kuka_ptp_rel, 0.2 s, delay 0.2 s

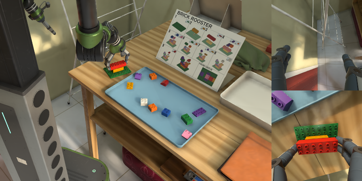R joints -18 -2 79 -39 -59 -107, 471 -152 46, 1 2 -100, -77 64 0, 89, tips 0 -52 145, 12 54 146, -12 54 146. L joints 18 -12 110 29 -91 27, 487 281 193, 66 10 -74, -42 -78 -47, 126, tips 0 75 145, 12 -74 147, -12 -74 147. Torso joints 816. Base. Camera -657 -661 951, 71 25 -66, 36 -93 4

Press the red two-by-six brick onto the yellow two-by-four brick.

R: PTP_REL {A1 -0.19, A2 0.30, A3 -0.81, A4 -0.62, A5 0.04, A6 0.49}
R: GRIP(74.4)
L: PTP_REL {A1 -0.03, A2 0.09, A3 -0.06, A4 -0.01, A5 -0.03, A6 0.05}
